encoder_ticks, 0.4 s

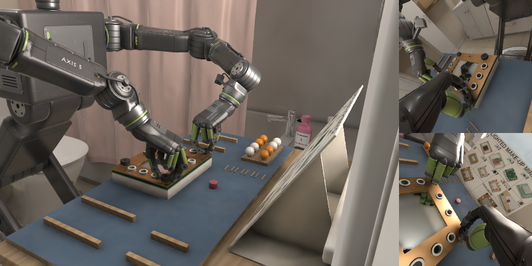R joints 107 36 -126 112 56 -39 67, 491 -97 68, -1 0 -100, 88 47 -1, 16, tips 15 33 124, 23 62 125, 6 65 125, -10 43 56, -22 42 51. L joints 88 28 -100 69 129 -75 -89, 494 93 69, 0 0 -100, 53 85 0, 17, tips 15 -31 124, 23 -63 125, 7 -62 125, -10 -43 56, -22 -42 51. Torso joints 360. Base. Camera 894 -661 423, -46 82 -34, 87 50 3
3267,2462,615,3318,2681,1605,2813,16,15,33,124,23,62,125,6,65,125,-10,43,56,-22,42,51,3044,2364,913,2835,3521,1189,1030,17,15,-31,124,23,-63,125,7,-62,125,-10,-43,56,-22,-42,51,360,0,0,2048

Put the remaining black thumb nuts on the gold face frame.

3201,2345,713,3310,2666,1185,3322,1,16,48,119,22,55,123,6,58,123,-11,42,56,-22,42,51,3047,2177,881,2610,3472,886,578,2,17,-46,119,22,-55,122,6,-56,122,-10,-42,56,-22,-42,50,361,0,0,2048
